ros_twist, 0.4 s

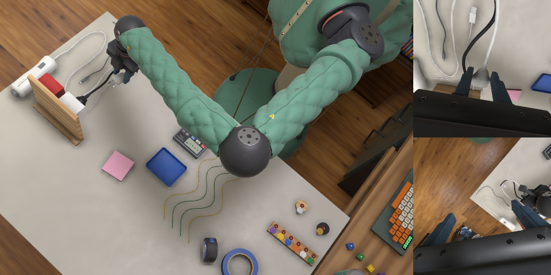R 628 -130 449, 0 0 -100, 0 100 0, 110. L 738 100 138, 15 9 -98, -56 83 0, 34. Camera 840 800 1388, -24 -33 -92, -96 24 16

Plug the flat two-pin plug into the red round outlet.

right_twist: {linear: {x: 0.002, y: 0.001, z: -0.001}, angular: {x: 0.00, y: 0.00, z: 0.00}}
right_gripper: {position: 0.110}
left_twist: {linear: {x: 0.184, y: -0.060, z: 0.049}, angular: {x: -0.01, y: 0.00, z: 0.06}}
left_gripper: {position: 0.000}
